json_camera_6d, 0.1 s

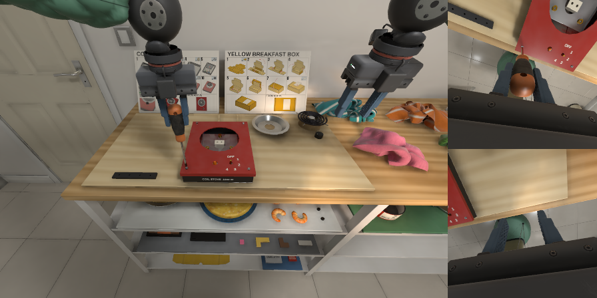R 307 -90 425, 1 65 76, 100 1 -1, 50. L -114 -71 433, 0 74 67, 99 -9 10, 32. Base. Camera 476, 0 -75 -66
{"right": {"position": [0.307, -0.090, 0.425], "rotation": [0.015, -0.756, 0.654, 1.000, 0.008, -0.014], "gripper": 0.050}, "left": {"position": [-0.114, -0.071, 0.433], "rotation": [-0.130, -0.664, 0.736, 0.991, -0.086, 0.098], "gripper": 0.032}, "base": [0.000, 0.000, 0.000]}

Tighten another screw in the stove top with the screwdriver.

{"right": {"position": [0.307, -0.090, 0.424], "rotation": [0.015, -0.756, 0.654, 1.000, 0.008, -0.014], "gripper": 0.050}, "left": {"position": [-0.114, -0.071, 0.433], "rotation": [-0.617, -0.528, 0.583, 0.787, -0.406, 0.465], "gripper": 0.023}, "base": [0.000, 0.000, 0.000]}
